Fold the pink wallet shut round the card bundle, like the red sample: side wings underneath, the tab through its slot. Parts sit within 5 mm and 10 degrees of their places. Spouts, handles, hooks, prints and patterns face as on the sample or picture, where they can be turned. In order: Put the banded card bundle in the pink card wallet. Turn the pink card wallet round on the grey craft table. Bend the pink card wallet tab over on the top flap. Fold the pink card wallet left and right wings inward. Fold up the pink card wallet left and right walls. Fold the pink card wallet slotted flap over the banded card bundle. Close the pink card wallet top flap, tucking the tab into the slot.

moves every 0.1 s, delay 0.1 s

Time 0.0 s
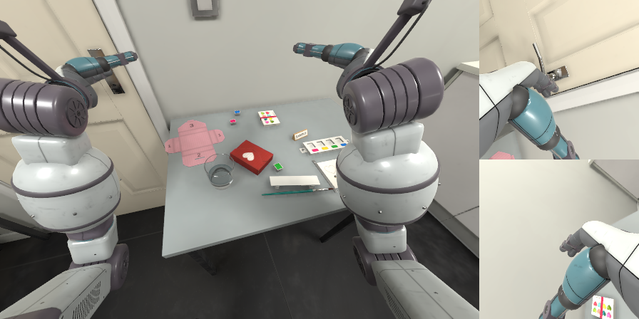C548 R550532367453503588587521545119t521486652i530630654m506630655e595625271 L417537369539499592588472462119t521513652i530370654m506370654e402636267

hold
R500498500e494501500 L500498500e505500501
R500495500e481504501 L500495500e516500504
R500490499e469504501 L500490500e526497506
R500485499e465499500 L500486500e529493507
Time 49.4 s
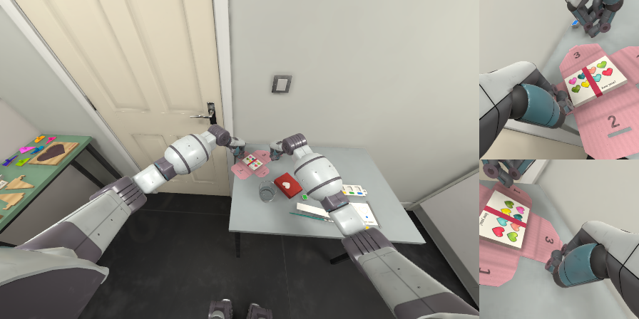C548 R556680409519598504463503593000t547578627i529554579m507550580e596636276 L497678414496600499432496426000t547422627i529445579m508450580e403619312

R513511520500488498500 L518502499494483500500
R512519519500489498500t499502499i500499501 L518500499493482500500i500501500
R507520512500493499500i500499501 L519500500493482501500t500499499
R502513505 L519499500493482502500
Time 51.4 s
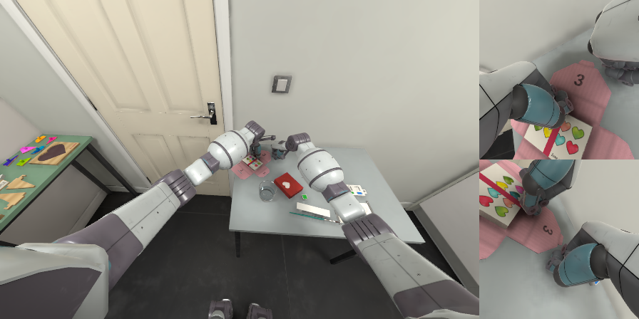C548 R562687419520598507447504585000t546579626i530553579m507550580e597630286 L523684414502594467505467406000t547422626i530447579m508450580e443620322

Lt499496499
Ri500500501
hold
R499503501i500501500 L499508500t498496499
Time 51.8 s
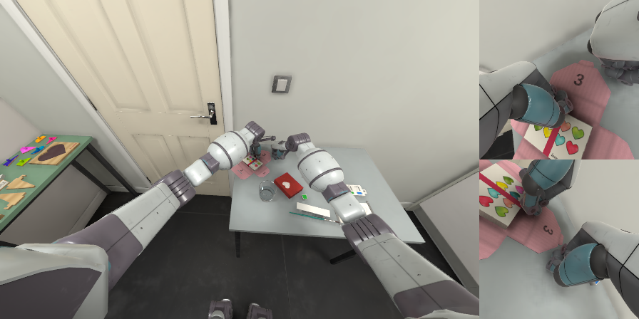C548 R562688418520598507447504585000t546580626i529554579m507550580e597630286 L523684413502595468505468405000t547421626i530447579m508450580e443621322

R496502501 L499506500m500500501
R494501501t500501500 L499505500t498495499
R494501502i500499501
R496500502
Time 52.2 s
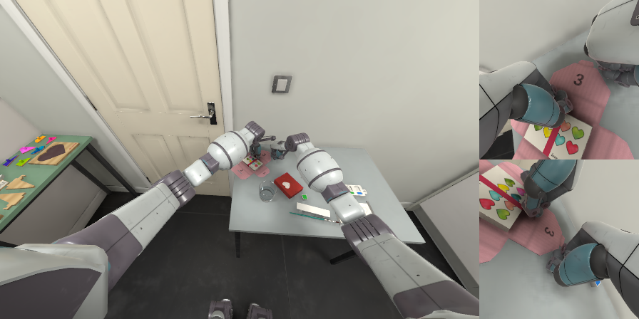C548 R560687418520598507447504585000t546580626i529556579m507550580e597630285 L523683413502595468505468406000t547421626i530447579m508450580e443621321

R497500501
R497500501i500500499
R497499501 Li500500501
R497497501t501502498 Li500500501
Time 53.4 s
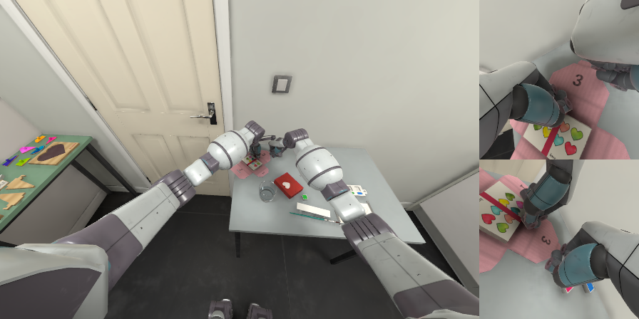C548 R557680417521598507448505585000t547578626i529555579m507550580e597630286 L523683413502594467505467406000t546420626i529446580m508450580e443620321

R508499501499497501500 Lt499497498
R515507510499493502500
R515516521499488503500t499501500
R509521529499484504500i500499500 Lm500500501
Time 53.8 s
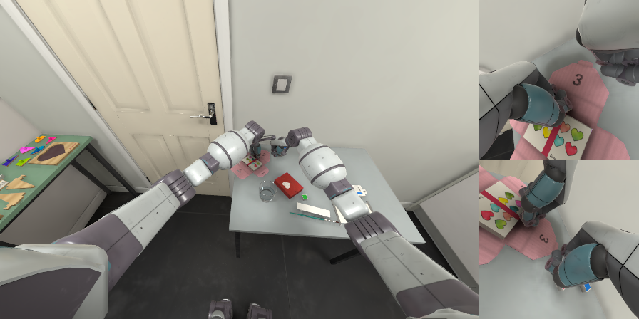C548 R560680418519598508442504581000t547578626i529555578m507550580e599628286 L523683413502594467505467406000t546420626i529445579m508450579e443620321

R501518534499482505500 Lt499498499
R494512532500484504500t499502500i501498500
R489508526500487503500i501499501
R490505516501491502500i501499501 Lm500499501
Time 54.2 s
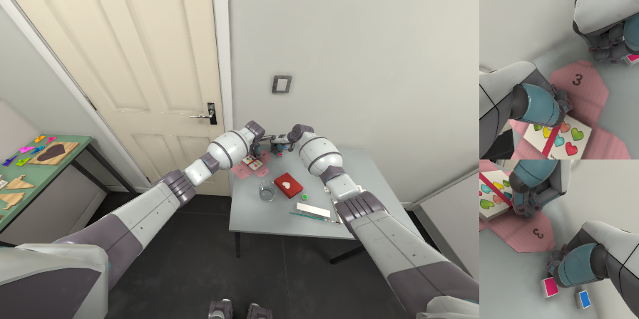C548 R560687430511599510425501566000t547578627i529554579m507550580e592620299 L523684413502594467505467406000t546420626i529445579m508451580e443620321

R495502508i500499501
R500502501500499500500
L499505499
R500501500 Lt499499500
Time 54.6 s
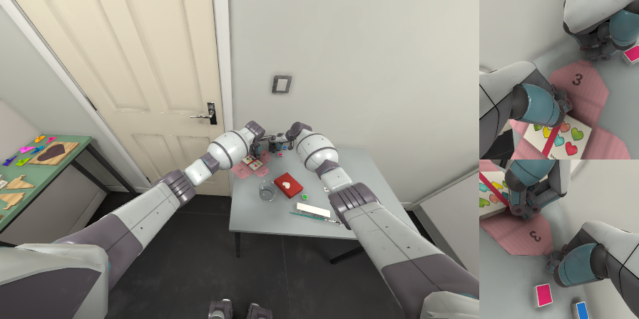C548 R558687433509599511421500561000t547578627i530553579m507550580e587616305 L523684413502594467505467406000t546420625i529445579m508450580e443620321

Li499501500
hold
Lm500499502
R500502501 Li500499500
hold
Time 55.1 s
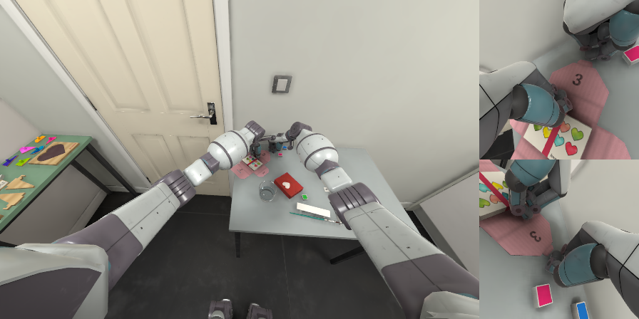C548 R557687433509599511421500562000t547578627i530553579m507550580e587616305 L523683413502594467505467406000t546420626i528445579m508450580e443620321

Lt499499500
Li500501500
Li500501500
R500500500 L499504499
R500495500 L499501499t499499501
R500489500 L499497499
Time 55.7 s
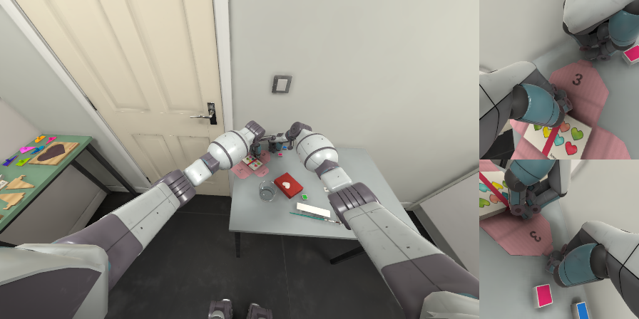C548 R557687433509599511421500562000t547578628i530553579m507550580e587616305 L523683413502594467505467406000t546420626i529444579m508450580e443620321

R501486495500503499500 L499493500
R502488488500508498500 L499491501499501500500t499499499
R503494480500512497500 L498494503498502500500t500501499i500501500m500501499
R504497477500515497500 L497499506498503500500t501501499
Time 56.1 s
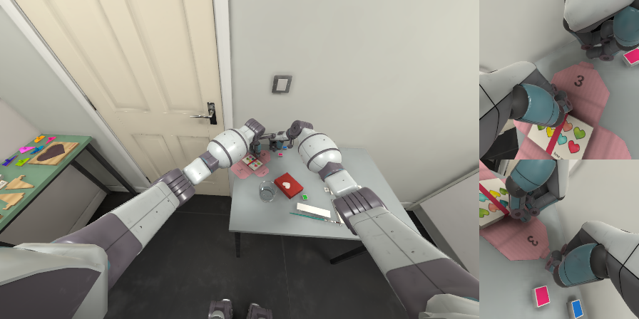C548 R558682430511599510426502567000t547578628i530553579m507550580e591618301 L522681413502594466505466406000t546421627i529444579m508449581e443620321

R504502476500516497500 L496503509497503500500t501501499
R504506477500516497500 L496505509497504500500
R502510479500513497500 L498507506
R502511484501511497500 L500507503
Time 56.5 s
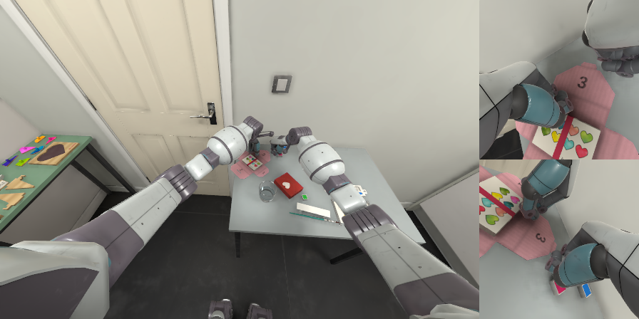C548 R560683421518598508442504581000t547578628i530553579m507550580e597625290 L521681416500593462500462407000t547422626i529445579m508450580e444617324

R501510491e503506490 L500508500i500501500
R500510496500502499500 L499508499t499499500
R500508500 L499507500
R499510500 L499508500t499498500i500501500
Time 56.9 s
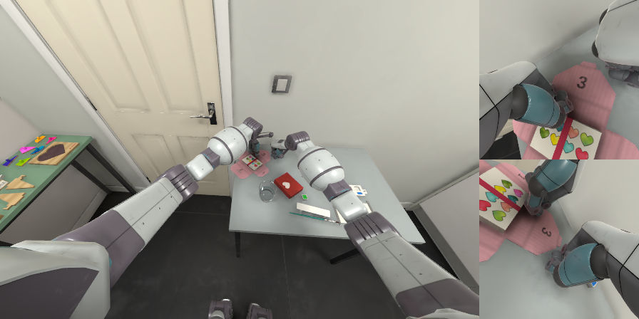C548 R561686418521598507448505585000t547578628i530553579m507550580e599628286 L521683417500593463500463407000t547422626i529446579m508450580e445617324

R499508500 L499508499
R499506500 Lt499497501i501502500
R499506501
Rt500502499
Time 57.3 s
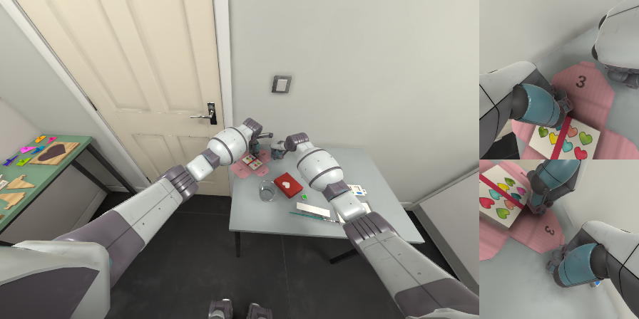C548 R560688419520598507448504585000t546579626i530553579m507550580e598629287 L521684417501593464500464407000t547420625i529447579m508450580e445617324

hold
hold
Rt500502500
R499504502 Lt499498502
R497503504t500502501 L499506501
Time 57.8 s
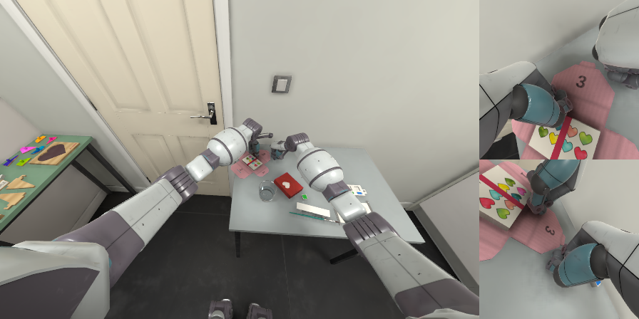C548 R560688419519598507448504585000t546579625i530553579m507550580e598629287 L521684417501593464499464407000t547420625i530447579m508450580e445618324

R495502505 Lt498498502
R495502505 Lt498498502i500501500
R496503503 L499506500t498498502i500500501
R496503502
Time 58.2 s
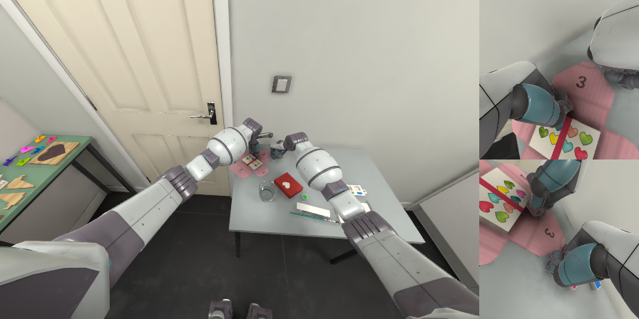C548 R559687419520598507448504585000t547579627i530553579m507550580e597629287 L521683417501593464499464407000t547421626i530447579m508450580e445618324

R496502502 Li500501500
R496501502t500504498 Li500501500
R496499502
R497498501i500500501 Li500501500
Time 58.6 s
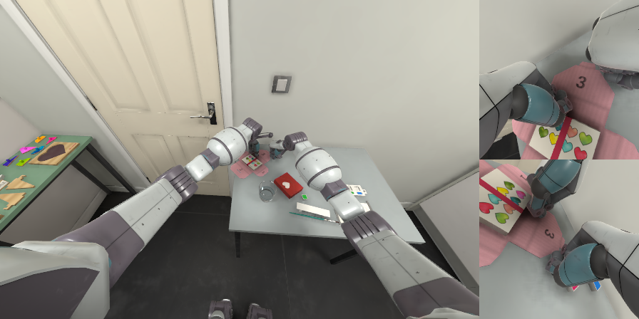C548 R558687419520598507448504585000t546578628i530553579m507550580e597629287 L521683417501593464500464407000t546420626i529446580m508450580e445618324

R496495501t500505496 Li500501500
R496492500 Li500499500
R495490500t500506495 Li500499500
R494489499t500506494
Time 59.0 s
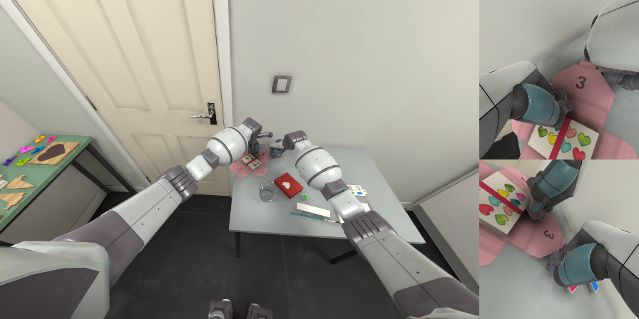C548 R558685419521598507448505585000t546578629i529553580m507550580e597629287 L521683417501593464500464407000t546420626i529445579m508450580e445618324

R493489498
R491489497t500507493 Lt500499502
R498493498500499500500t500502498
R509499501499497501500t500499500 Lt499500502
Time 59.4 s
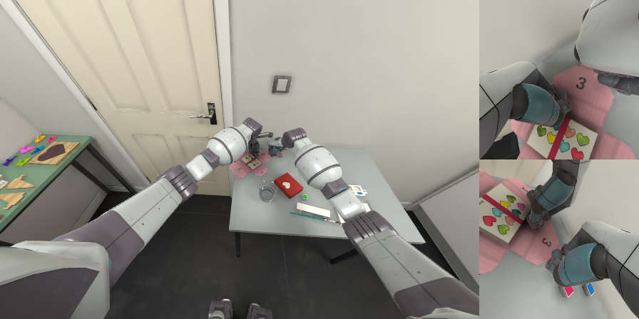C548 R555680418521598507448505585000t547580626i530554579m507550580e598628287 L521683417501593464500464407000t546420626i529445579m508450580e445617324

R517507509499493502500i500500501
R516516521499488503500i500500501 Li499501500
R509520531499484504500i500499500
R501518535499482505500
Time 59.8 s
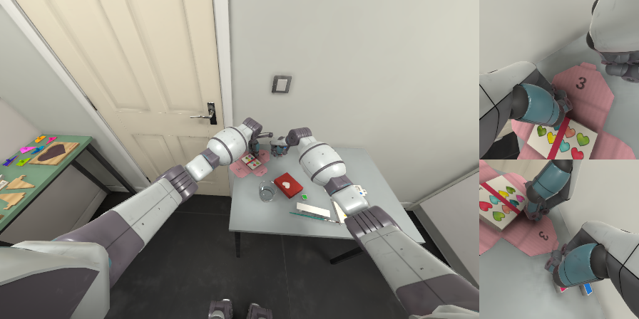C548 R560683422517598508438504578000t548578627i530554580m507550580e599625290 L521683417501593464500464407000t546420626i529445579m508450580e445617324

R494512532500483504500 Lt500501502i501500499
R490508525501486503500
R490505516501491502500 Lt500500501
R495502508500496501500 Li500499500
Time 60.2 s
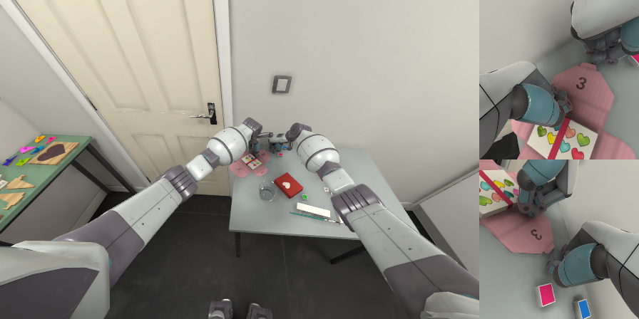C548 R558688434509599511423500563000t548578627i530553579m507550580e589617303 L521683417501593464500464407000t546420626i529444579m508450580e445617324

Rt499502499
Li500500499
Li500500499
hold
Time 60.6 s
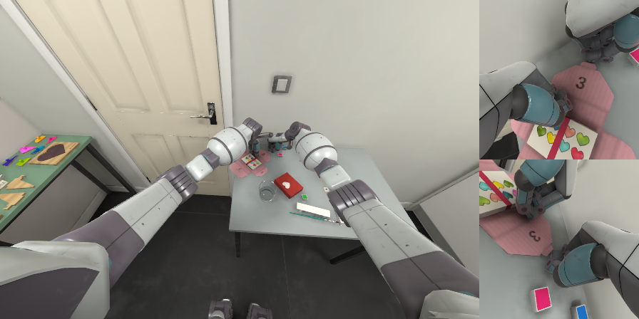C548 R557688435509599511421500562000t547578627i530553579m507550580e586615306 L521683417501593464500464407000t546420625i529444578m508450580e445617324

hold
R501502501
Lt499500503
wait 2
R501496501
R502490501
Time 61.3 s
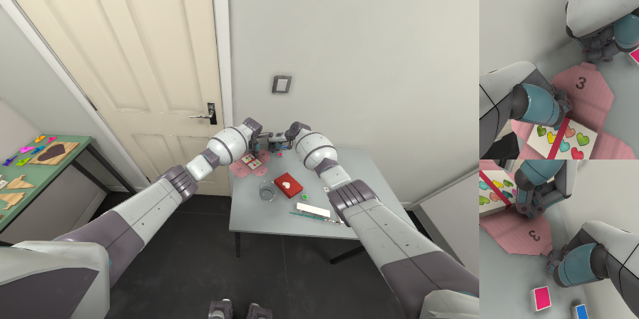C548 R557688435509599511421500562000t547578627i530553579m507550580e587615306 L521683417501593464500464407000t546419626i529443578m508450580e445617324

R503488495500504499500
R503491488500508498500
R503496479499513497500
R503498476500516497500 Lt499501502
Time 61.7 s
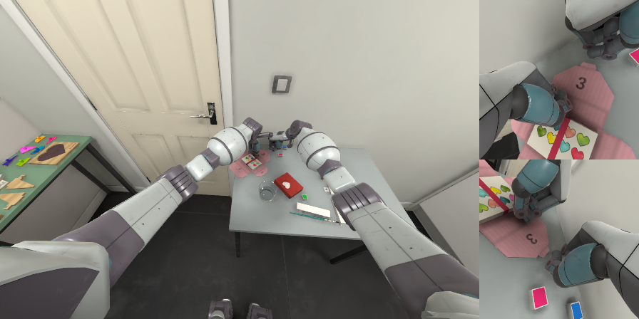C548 R558684433511599511425501566000t547578627i530553579m507550580e591617303 L521683417501593464500464407000t546420626i529443578m508450580e445617324

R503502474500518497500
R504506475500517497500
R503509479501515497500
R502511484501512497500
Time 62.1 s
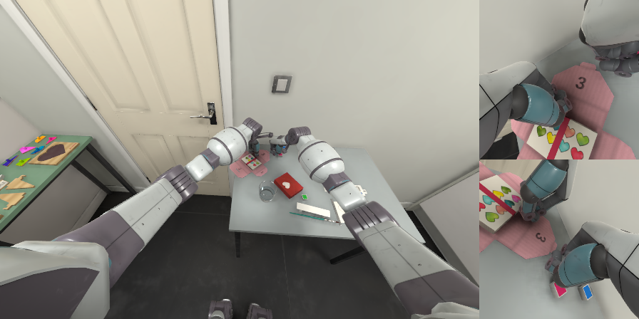C548 R559683423517598507442504581000t547578627i530553579m507550580e598625291 L521683417501593464500464407000t546420625i529443578m508450580e445617324

R499511491500507498500 Li500501500
R497508498
R496506501
R495504501 Lt500501502
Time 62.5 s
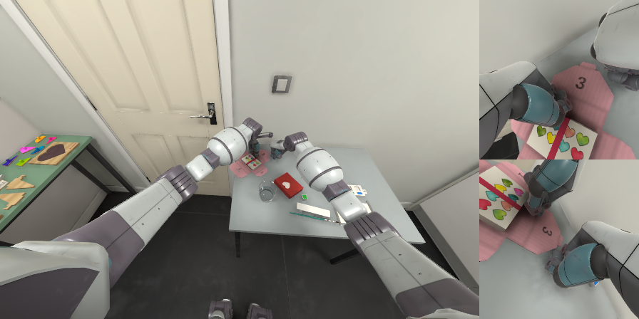C548 R560686418521598506452505587000t547578627i530553579m507550580e598629286 L521683417501593464500464407000t546420626i529444578m508450580e445617324

hold
R497501501t499502499
R498498501
R497494500
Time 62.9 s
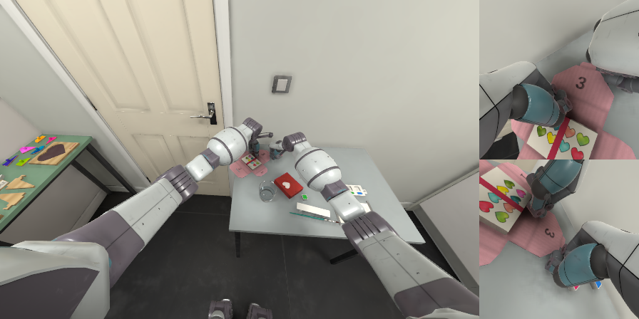C548 R558687418521598506452505587000t547578627i530553579m507550580e597629287 L521683417501593464500464407000t546420625i529444578m508450580e445617324

R498491500
R497491499 Lt499500502
R496490498t499503499
R495490497
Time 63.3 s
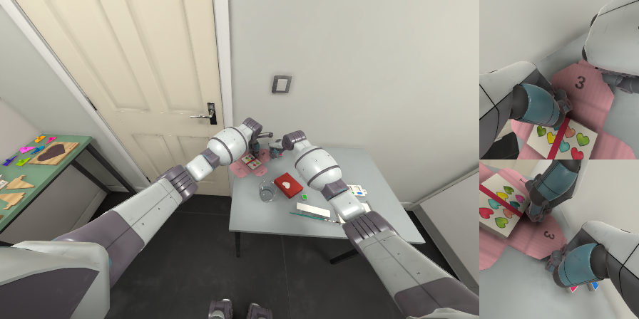C548 R557684418521598506452505587000t547578627i530553579m507550580e598628287 L521683417501593464500464407000t546420625i529444578m508450580e445617324

R493490497t499504498 Lt500500502i500501500
R492491496t499504497
R492492495t500505496
R491494495
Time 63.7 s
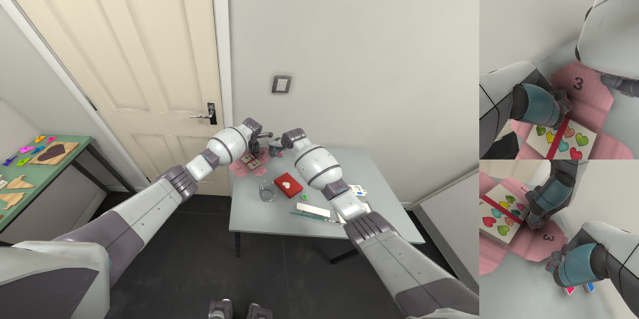C548 R555680416521598506452505587000t546578628i529553579m507550580e598628286 L521683417501593464500464407000t546420625i529444579m508450580e445617324

R492496496t500506495 Li500501500
R493498497
hold
Rt499506495
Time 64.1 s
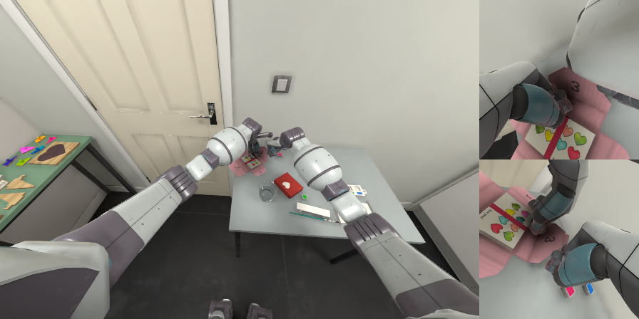C548 R552677415521598506452505587000t546578627i529553579m507550580e599629286 L521683417501593464500464407000t546420626i529444579m508450580e445618324

Lt500499502
Rt499507495
R499502501
R498502500
R497501499t500507495
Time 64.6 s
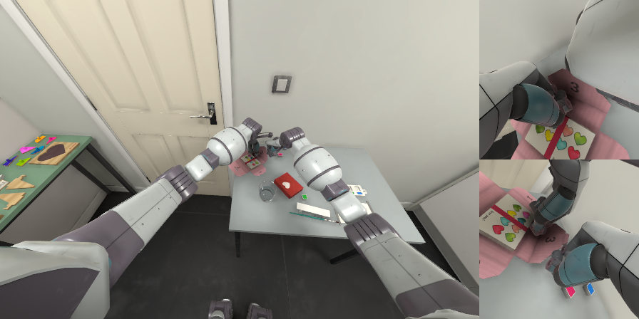C548 R552677414521598506451505587000t546579627i530553579m507550580e599629285 L521683417501593464500464407000t546420626i529445579m508450580e445618324

R496500499
R495500499t500506495
R500502502
R510504506500499500500t499506495
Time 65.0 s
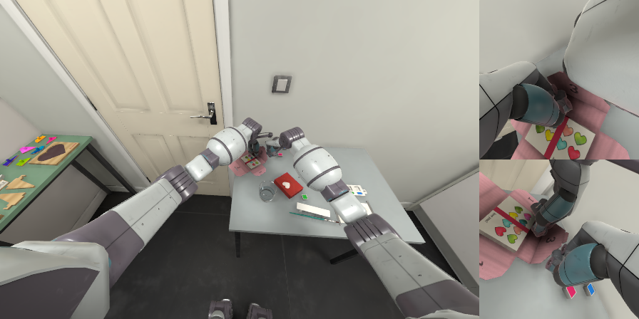C548 R551676413521598506451505587000t547580626i530554579m507550580e599629285 L521683417501593464500464407000t546420626i529444579m508450580e445618324

R518508510500498500500t499506495 Lt501500501
R520512511499497501500
R518516514499494502500t499503497
R516520521500491503500t499500500
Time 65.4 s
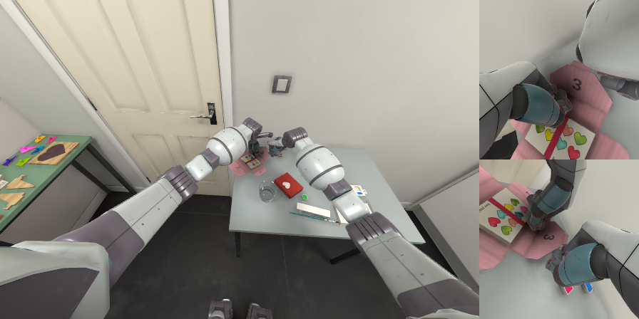C548 R556679416520598506449505586000t547580625i530554579m507550580e600628286 L521683417501593464500464407000t547420625i529445579m508450580e445618324

R511520529500488504500t500499500 Lt500500502
R504518533500487504500
R497512531500487504500t500501500
R492508525501489503500
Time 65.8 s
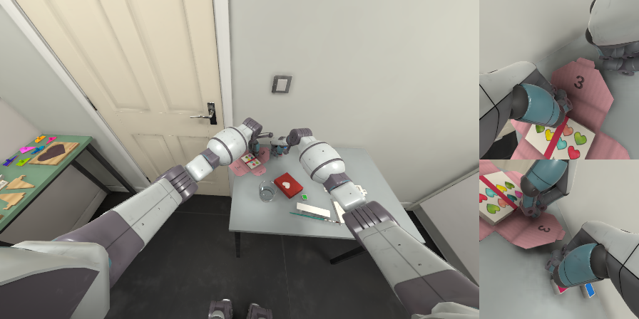C548 R560686426514599508437503577000t547578626i530553579m507550580e596623294 L521683417501593464500464407000t547420625i529445579m508450580e445617324

R492504517501492502500
R495502508 Lt499500502
Rt499502499
hold
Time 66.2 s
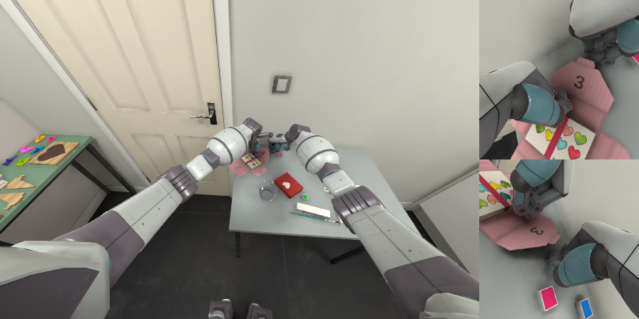C548 R558688433510599510428500570000t548578627i530553579m507550580e590618303 L521683417501593464500464407000t547420625i529445579m508450580e445617324

Rt499503499
Rt498503499 L500505498
R499502499t498503498 L502499497
R498502497t498504498 L506492496
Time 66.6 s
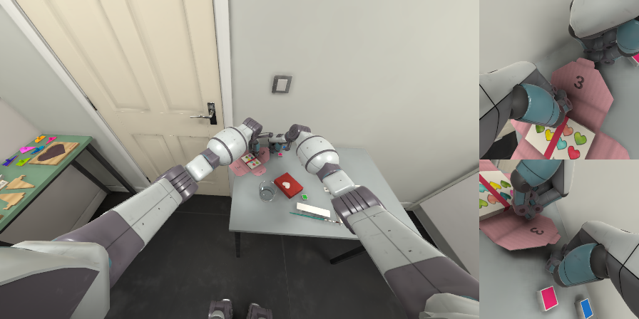C548 R557688433510599510428500570000t547579627i530553579m507550580e590618302 L521683417501593464500464407000t546420625i529445579m508450580e445617324

R497502496 L512488498
R497501497 L518487501t500499499i500501500
R498502498 L518495501t500499498
Rt499503497 L516504500
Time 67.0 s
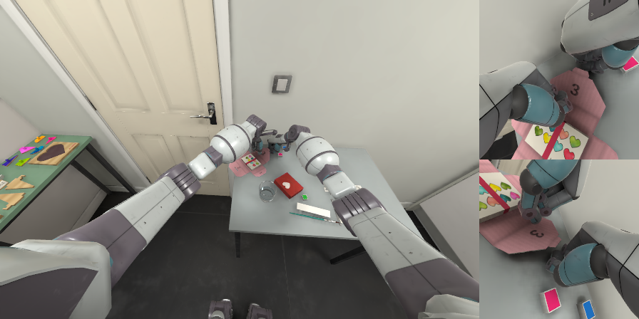C548 R556688432510599510428500570000t547579627i530553579m507550580e590619301 L526679416500593463500463407000t547421628i529445579m508450580e448616325

L510509499i500501500
R500502499t499504497 L504508500
L500507500i501502500
Rt498504498 L500508500
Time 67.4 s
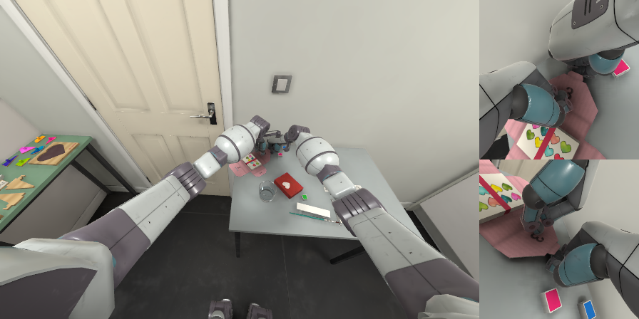C548 R556688431510599510428500570000t547579626i530553579m507550580e590619301 L529681416500593462500462407000t547421627i529446579m508450580e452615325

L500508500t499498499
R499501500 L500508499i500501501
R498499499 L500508499i500501501
R497498498 L499508499t498497499
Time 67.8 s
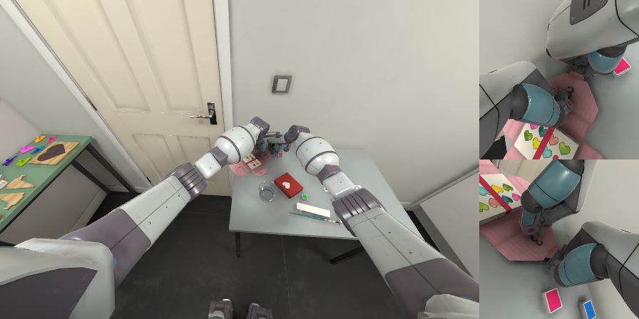C548 R556688432510599510428500570000t546579627i530553579m507550580e590619301 L530683416500593463500463407000t547421626i530447579m508450580e453616325

R497497498
R496497498t499505496i500500501
R495498497 Lt498497500
R494500497t499505495
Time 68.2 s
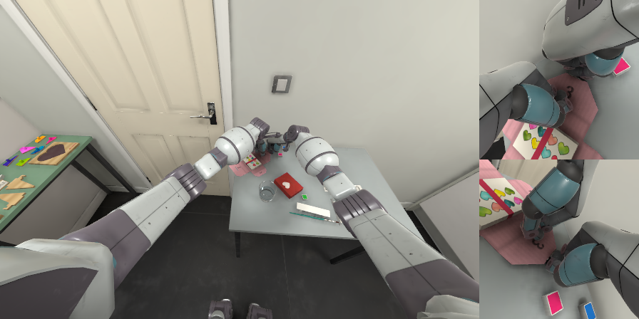C548 R555687431510599510429500570000t546579627i529554579m507550580e591619300 L530683417501593464500464407000t547421625i530447579m508450580e452616325

R494502498 Lt498496500
R495502498t500505495 L500504500t499497500
R495504498 Lt499496500
R497503499t500506494
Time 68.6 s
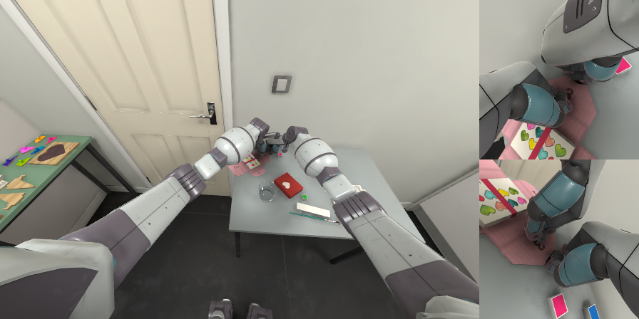C548 R553688429510599510428500570000t546579627i529554579m507550580e591620299 L529683416501593464500464407000t546421626i530447579m508450580e452616324

R499503500
R499504500 L499505499i500500501
Ri500501500
hold
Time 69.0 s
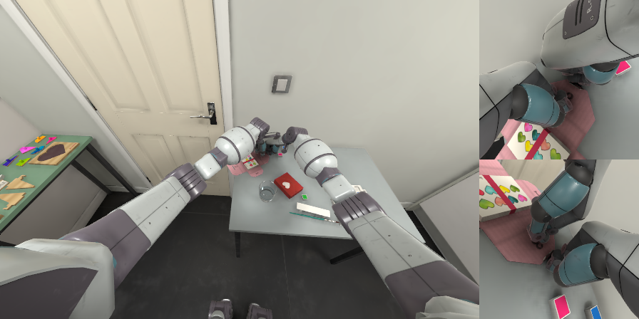C548 R553688429510599510428500570000t546580625i529554579m507550580e591621299 L529683417501593464500464407000t547420626i530446579m508450580e453616325

hold
Rt500505497i500499501 Li499500500
hold
hold
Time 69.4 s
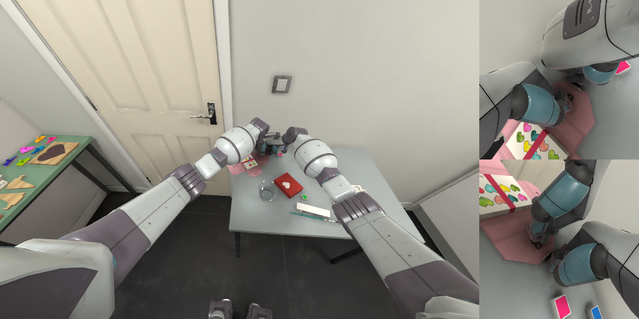C548 R553688429510599510428500570000t546580625i529555579m507550580e590621299 L530683417501593464500464407000t547420626i529446579m508450580e453616325

Rt500504497
Rt499504498i500500499
R501502500 Lt499498499
R505500499i500499501 Li499500500
R509498497500501500500t499503498 Li499500500
